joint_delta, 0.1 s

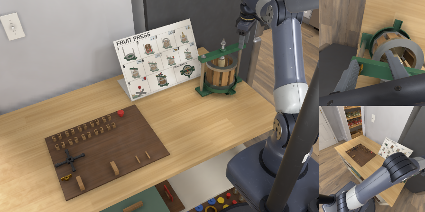R joints 24 50 50 0 80 -54, 599 -240 247, 1 0 -100, -49 87 -1, 52. Torso joints 546. Base. Camera -347 664 1041, 66 -32 -68, -47 -88 -4

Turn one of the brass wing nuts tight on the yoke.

R478510483500507521499 B500500500
